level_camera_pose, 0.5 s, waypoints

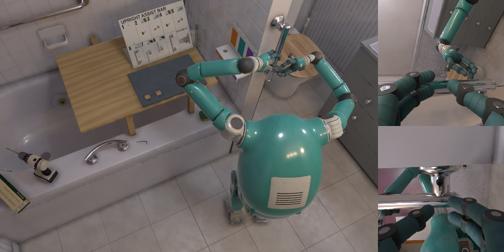R 516 1313 1173, -92 0 -40, -1 100 1, 18, tips 0 -18 146, 12 17 147, -12 17 147. L 436 1138 1073, 73 44 53, -25 89 -39, 16, tips 0 17 145, 12 -16 146, -12 -17 146. Base. Camera 2329, 2 85 53, 100 -2 0
R629828543408500460499600501018t500500500i500500500m500500500 L609785518573544553475589461016t500500500i500500500m500500500 B500500500

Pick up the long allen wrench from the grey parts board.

L583781507552565555530547417018t500500501i500499501
